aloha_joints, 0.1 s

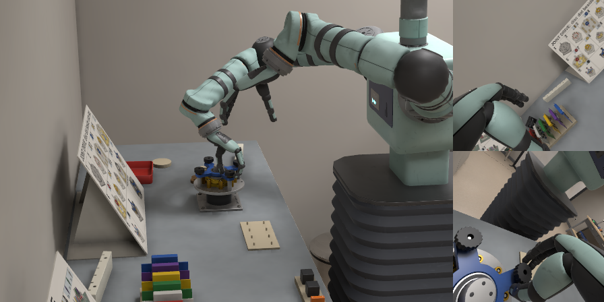R joints 72 54 -83 82 153 -96 -83, 425 -200 116, 0 2 -100, -81 58 1, 33, tips 13 16 105, 18 62 106, 4 62 106. L joints 100 88 -70 126 110 -91 91, 437 240 404, 0 0 -100, -100 0 0, 81, tips 13 10 103, 18 -89 104, 3 -90 105. Torso joints 306. Base. Camera 646 1688 859, -11 -94 -34, -99 11 0
[1.741, 1.543, -1.226, 2.203, 1.923, -1.596, 1.592, 1.00, 0.013, 0.010, 0.103, 0.018, -0.089, 0.104, 0.003, -0.090, 0.105, 1.253, 0.947, -1.441, 1.432, 2.664, -1.672, -1.446, 0.41, 0.013, 0.016, 0.105, 0.018, 0.062, 0.106, 0.004, 0.062, 0.106, 0.306, 0.000, 0.000, 0.000]

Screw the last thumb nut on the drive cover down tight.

[1.739, 1.543, -1.226, 2.205, 1.922, -1.594, 1.592, 1.00, 0.013, 0.010, 0.103, 0.018, -0.089, 0.104, 0.003, -0.090, 0.105, 1.315, 0.827, -1.484, 1.360, 2.688, -1.972, -1.610, 0.41, 0.013, 0.016, 0.105, 0.018, 0.062, 0.106, 0.004, 0.062, 0.106, 0.307, 0.000, 0.000, 0.000]
